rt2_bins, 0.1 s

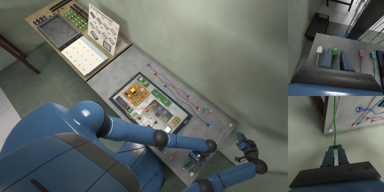R 757 -222 135, 52 61 -59, -60 76 26, 17. L 375 -187 45, -69 -14 -71, -20 98 0, 28. Base. Camera 201 -31 1155, 18 36 -92, 83 -55 -6

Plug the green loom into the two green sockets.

0 128 128 128 128 128 128 255 127 127 123 128 128 129 180 128 128 128
